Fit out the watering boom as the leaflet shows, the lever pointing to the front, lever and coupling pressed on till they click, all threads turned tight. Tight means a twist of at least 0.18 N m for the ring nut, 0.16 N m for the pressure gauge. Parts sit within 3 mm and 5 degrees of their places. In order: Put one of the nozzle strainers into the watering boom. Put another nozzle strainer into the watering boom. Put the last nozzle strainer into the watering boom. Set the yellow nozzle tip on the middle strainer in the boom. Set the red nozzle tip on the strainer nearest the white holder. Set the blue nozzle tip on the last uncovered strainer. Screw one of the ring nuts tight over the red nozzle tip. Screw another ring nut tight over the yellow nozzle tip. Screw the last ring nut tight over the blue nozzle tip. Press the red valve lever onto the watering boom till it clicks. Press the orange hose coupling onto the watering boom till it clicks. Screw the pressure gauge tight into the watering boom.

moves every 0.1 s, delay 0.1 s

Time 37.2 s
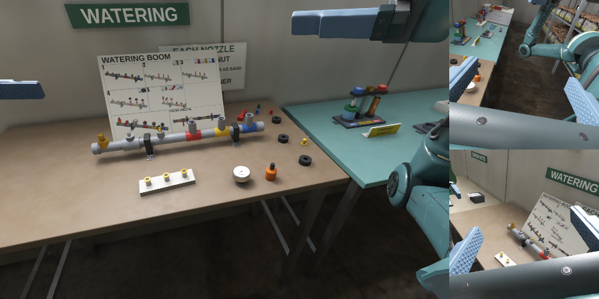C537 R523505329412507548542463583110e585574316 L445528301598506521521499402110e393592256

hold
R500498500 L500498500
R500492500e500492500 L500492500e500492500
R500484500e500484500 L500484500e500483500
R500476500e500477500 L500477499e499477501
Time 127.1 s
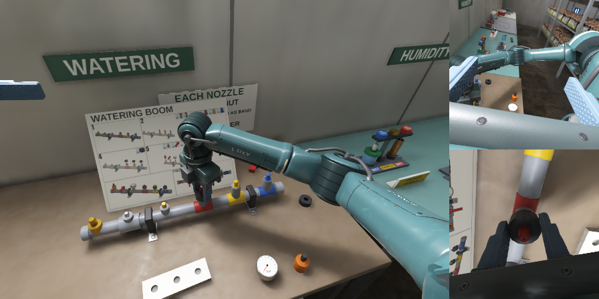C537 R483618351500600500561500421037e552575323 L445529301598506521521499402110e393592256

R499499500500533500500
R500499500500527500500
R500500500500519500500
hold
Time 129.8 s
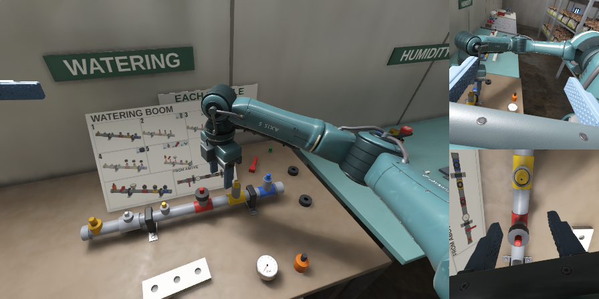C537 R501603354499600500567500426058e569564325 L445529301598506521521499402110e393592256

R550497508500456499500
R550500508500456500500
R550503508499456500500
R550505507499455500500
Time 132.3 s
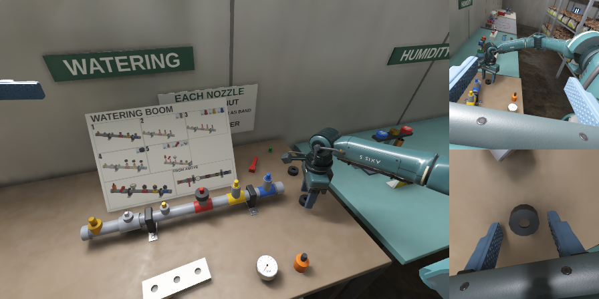C537 R563637363500600500513500599058e606565304 L445529301598506521521499402110e393592256

R500508500
hold
hold
hold
R500500500500500500475
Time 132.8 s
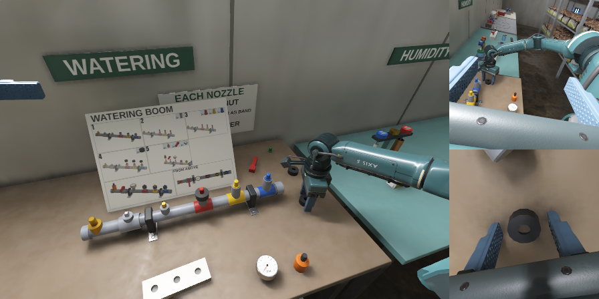C537 R563639363500600500513500599058e606566304 L445529301598506521521499402110e393592256

hold
hold
hold
hold
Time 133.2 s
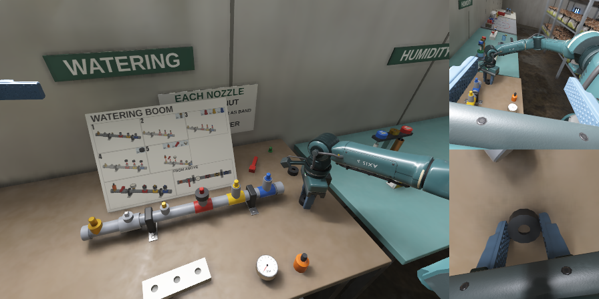C537 R563639363500600500513500599038e606566304 L445529301598506521521499402110e393592256

hold
R500495500500497500495
R500485500500493500500
R499475500500486500500
R497467501500477500500
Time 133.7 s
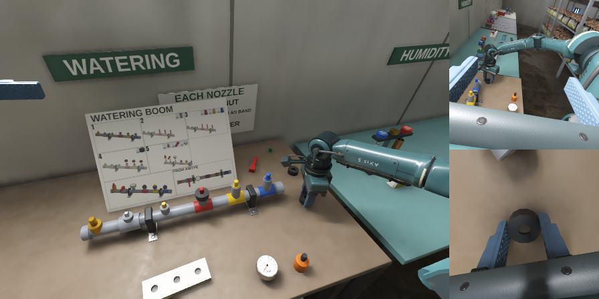C537 R563636363500600500508500600037e606565304 L445529301598506521521499402110e393592256

R494460501500469500500
R490452501499462500500
R482451500499458500500
R471452500500455500500
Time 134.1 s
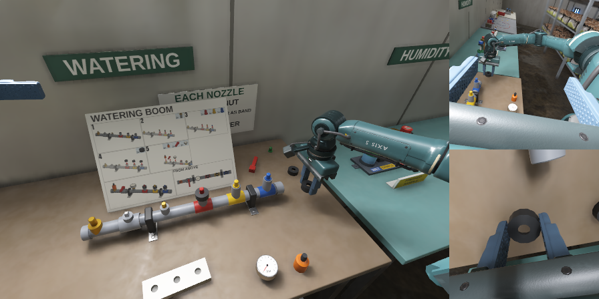C537 R560617363500600500459500591037e607559306 L445529301598506521521499402110e393592256

R461459500500454500500
R453469500499454500500
R447478500499454500500
R444485500500454500500
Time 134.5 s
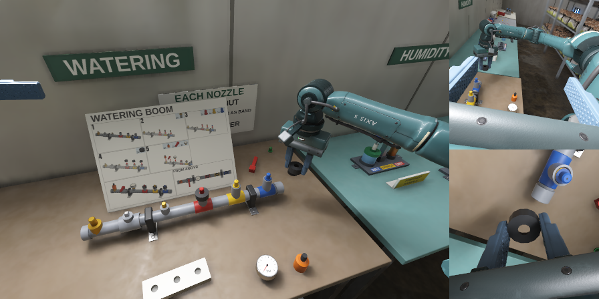C537 R546603363500600500415500553037e600557312 L445529301598506521521499402110e393592256

R443492500500454500500
R443499500500455500500
R446505499500457500500
R451510498500460500500
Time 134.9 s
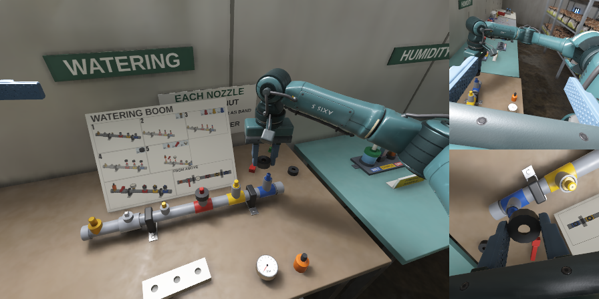C537 R519599363500600500402500482037e579556324 L445529301598506521521499402110e393592256

R462515497500466501500
R477519496500473501500
R489517497500482500500
R496509498500491500500
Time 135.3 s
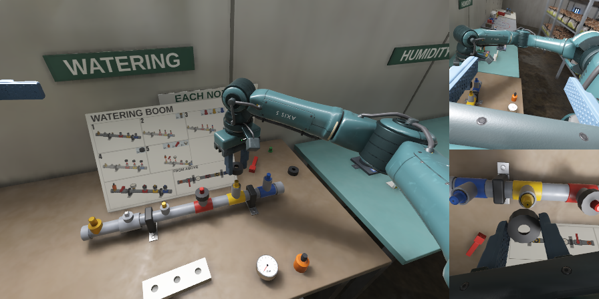C537 R506605361500600500420500440037e571559326 L445529301598506521521499402110e393592256

hold
hold
hold
R502500496
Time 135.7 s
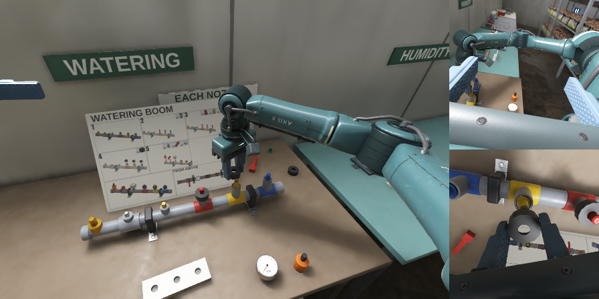C537 R505607361500600500423500437037e571559326 L445529301598506521521499402110e393592256

R504501493
R505502492
R504504494
R502506496
